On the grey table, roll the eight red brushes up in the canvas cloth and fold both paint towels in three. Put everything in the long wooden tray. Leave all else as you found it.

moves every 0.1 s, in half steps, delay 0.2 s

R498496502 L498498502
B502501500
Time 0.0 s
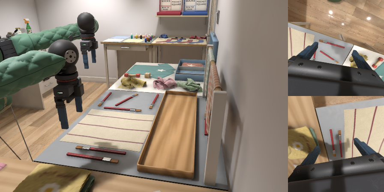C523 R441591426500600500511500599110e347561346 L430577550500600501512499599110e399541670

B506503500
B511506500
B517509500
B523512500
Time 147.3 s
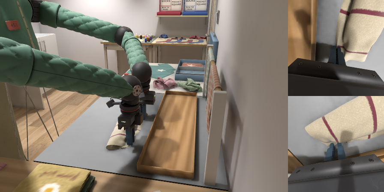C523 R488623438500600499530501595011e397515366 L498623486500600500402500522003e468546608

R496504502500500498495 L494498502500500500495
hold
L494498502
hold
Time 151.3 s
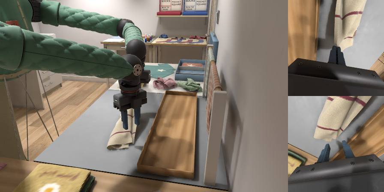C523 R489604438500600500583500555044e393507364 L492600491501600500402500522002e470535616

R494486504500538500500
R496486504500536500503
R496486504500536500500
R496488502500536500500
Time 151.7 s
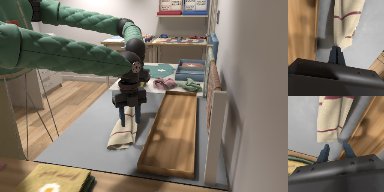C523 R488602438500600500596500528047e392508363 L492600491500600500402500522002e470535616

R494488502500532500500e512498506
R496488502500532500500
R496490504498528500500
R496490504498528500503
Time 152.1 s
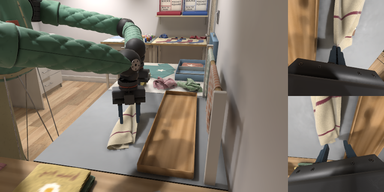C523 R487600438500600500600500507047e392506363 L492600491500600500402500522002e470536616

R496490504500524500500
R496492502500520500500
R496494502500516500500
R496494502500514500500
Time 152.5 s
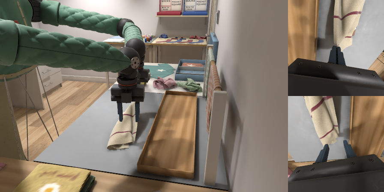C523 R487599438500600500599500488050e392507363 L492600491500600500402500522002e470536616

R498494502500510500500
R498496502500506500500
hold
hold
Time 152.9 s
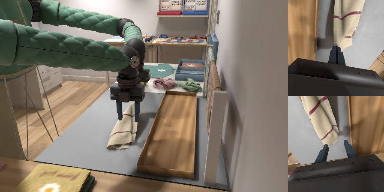C523 R487598438500600500598500479050e391507362 L492600491500600500402500522002e470536616

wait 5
R500502508500500498497
R504508512502500498490
R510518520504500500500
R514526524506500500493
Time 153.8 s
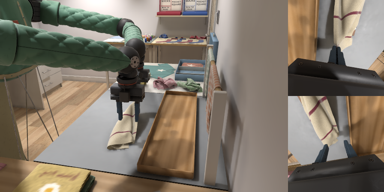C523 R487599439501600501598499479040e392507363 L492600491500600500402500522002e470536616

R516534528506500498500
R516534526506502498497
R512532522504500498500e528518518
R508528516504500498500e524516516
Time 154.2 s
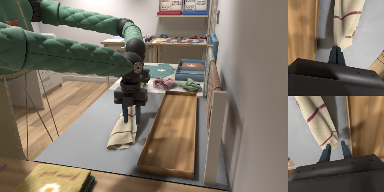C523 R490606444501600504598500478030e396511365 L492600491500600500402500522002e470536616

R504526510
R498528506
R500524504502500498500
R498524504
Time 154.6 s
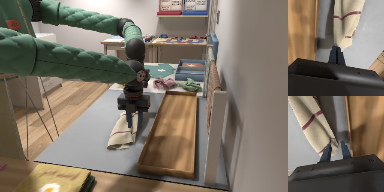C523 R492613446501600507598500478030e399513367 L492600491500600500402500522002e470535616

R498522504
R498520504
R500518502
R498514502502500500500
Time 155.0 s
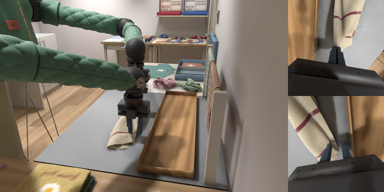C523 R492618447502600508598500478030e399516368 L492600491500600500402500522002e470535616

R498510502
R498506502
hold
hold
